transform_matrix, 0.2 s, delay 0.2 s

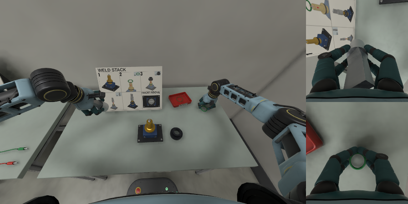R 584 -401 24, 15 -3 -99, -20 -98 0, 0, tips 19 -4 131, 19 8 131, -19 31 131, -19 -28 131. L 452 240 233, 43 -6 -90, -90 -5 -43, 29, tips 19 23 131, 19 -22 131, -19 -22 131, -19 23 131. Base. Camera 133 -4 607, 65 -3 -76, -5 -100 0
right matrix: 0.967 -0.203 0.153 0.584 -0.201 -0.979 -0.029 -0.401 0.156 -0.002 -0.988 0.024; gripper: 0.000; thumb: 0.019 -0.004 0.131; index: 0.019 0.008 0.131; middle: -0.019 0.031 0.131; ring: -0.019 -0.028 0.131
left matrix: 0.022 -0.900 0.435 0.452 -0.997 -0.054 -0.062 0.240 0.080 -0.432 -0.898 0.233; gripper: 0.029; thumb: 0.019 0.023 0.131; index: 0.019 -0.022 0.131; middle: -0.019 -0.022 0.131; ring: -0.019 0.023 0.131
base: 0.000 0.000 0.000

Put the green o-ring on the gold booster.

right matrix: 0.967 -0.203 0.154 0.583 -0.202 -0.979 -0.028 -0.401 0.156 -0.004 -0.988 0.062; thumb: 0.019 -0.002 0.130; index: 0.019 0.006 0.130; middle: -0.019 0.029 0.130; ring: -0.019 -0.025 0.131
left matrix: 0.022 -0.900 0.436 0.451 -0.997 -0.054 -0.063 0.240 0.081 -0.433 -0.898 0.235; gripper: 0.014; thumb: 0.017 -0.003 0.120; index: 0.020 0.018 0.107; middle: -0.018 0.016 0.109; ring: -0.018 -0.018 0.106
